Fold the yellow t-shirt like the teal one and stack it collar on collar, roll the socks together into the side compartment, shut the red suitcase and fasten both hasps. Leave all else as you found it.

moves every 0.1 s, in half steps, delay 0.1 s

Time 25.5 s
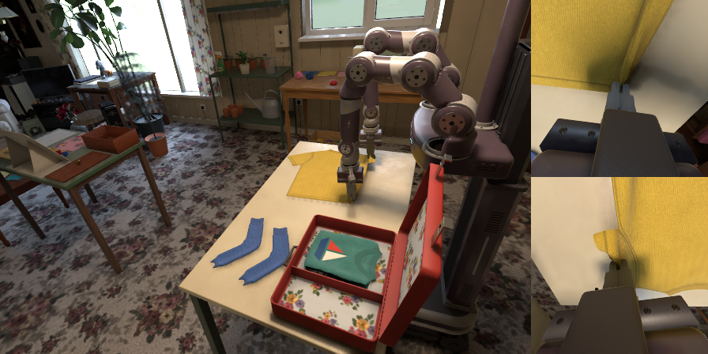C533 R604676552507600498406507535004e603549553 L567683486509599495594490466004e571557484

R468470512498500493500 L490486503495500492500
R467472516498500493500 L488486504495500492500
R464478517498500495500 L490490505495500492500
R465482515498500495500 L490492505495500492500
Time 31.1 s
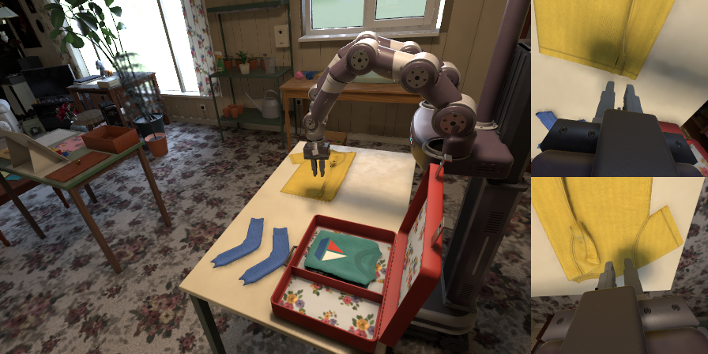C533 R547657573500600500406500534018e596551558 L537657498504600498594496465019e573543478

R501456498 L500456500
hold
R500498500 L500498500
hold
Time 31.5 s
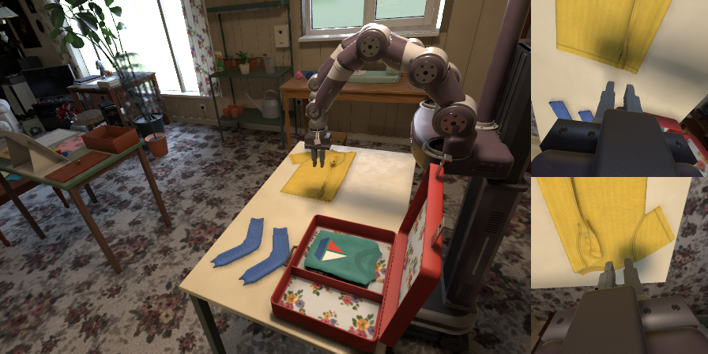C533 R547649573500600500406500534018e598548557 L536649498500600500594500465019e575539477

hold
hold
hold
R505498498
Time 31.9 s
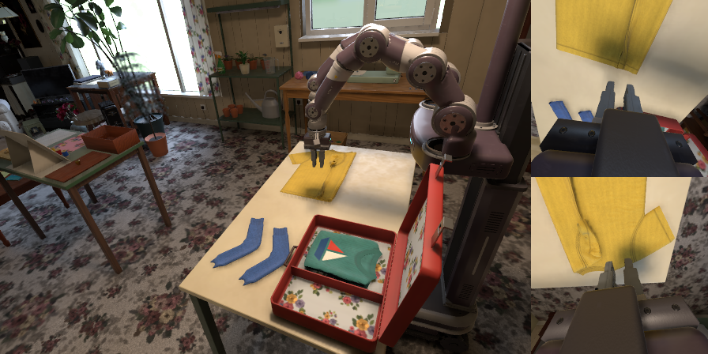C533 R546649573500600500406500534018e598548557 L536649498500600499594500465019e575539477

hold
R503498499
hold
hold
B504500500
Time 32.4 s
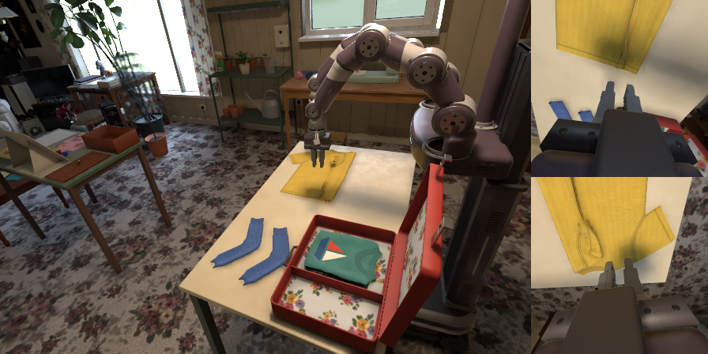C533 R547649573500600500406500534018e598548557 L536649498500600499594499465019e575539477

B515500500
B530500500
B541500500
B546500500
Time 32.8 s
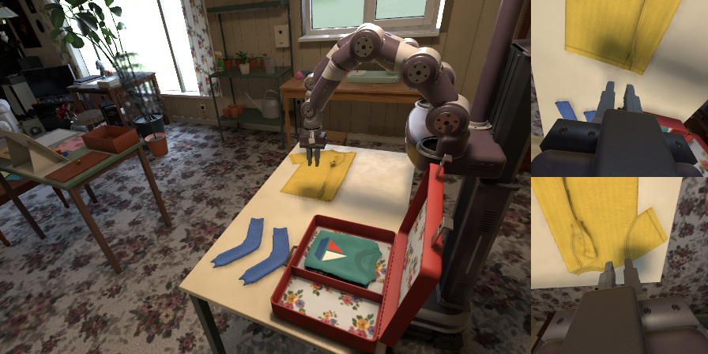C533 R538649577500600500406500534018e588548561 L527649502500600499594500465019e566539481

B544500500
B534500500
B519500500
hold
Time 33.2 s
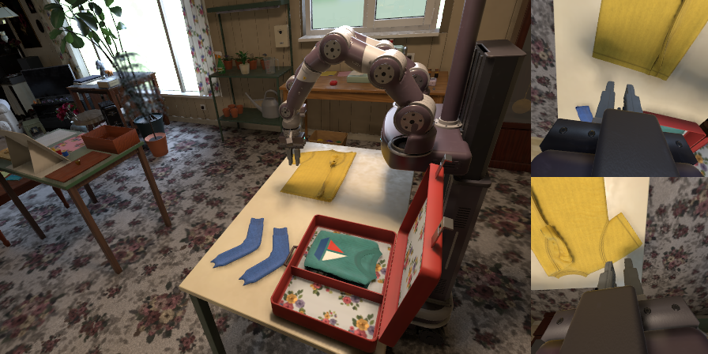C533 R523650583501600500406501534018e575547566 L512650508501600499594499465019e553539486

hold
hold
hold
hold
